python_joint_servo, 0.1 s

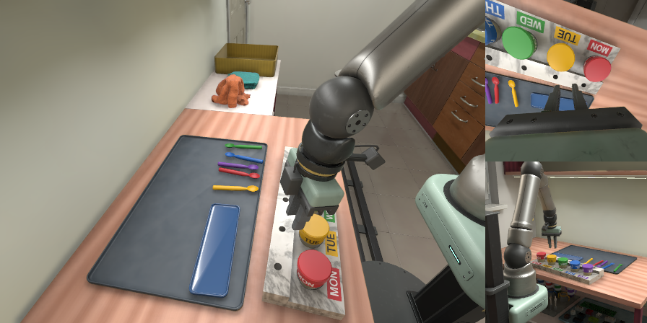R joints -9 20 12 115 -8 40 8, 487 146 126, 11 1 -99, -31 95 -2, 23. Torso joints 475. Base. Camera 549 442 491, 10 -77 -63, -99 -13 1
arm.servo_j([-0.153, 0.342, 0.204, 2.006, -0.145, 0.696, 0.136])
arm.gripper.move(0.023)
torso.move(0.475)
base.move(0.000, 0.000, 0.000)

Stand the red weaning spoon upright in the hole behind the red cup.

arm.servo_j([-0.100, 0.339, 0.149, 2.041, -0.166, 0.565, 0.142])
